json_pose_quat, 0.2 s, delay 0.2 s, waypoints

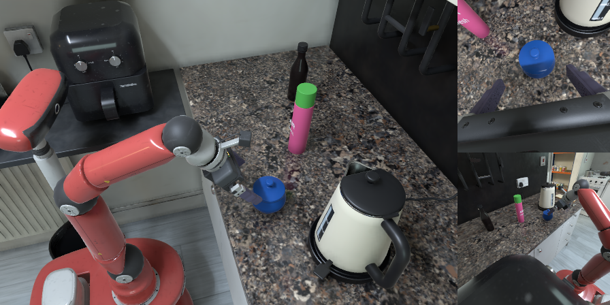R 425 -93 1020, 60 2 -80, 4 -100 0, 110. Camera 259 -597 1660, 16 67 -72, 97 -25 -1
{"arm": {"position": [0.425, -0.093, 1.020], "rotation": [0.007, -0.949, -0.018, -0.316], "gripper": 0.110}}

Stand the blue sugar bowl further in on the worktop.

{"arm": {"position": [0.430, -0.101, 1.014], "rotation": [0.006, -0.950, -0.017, -0.311]}}
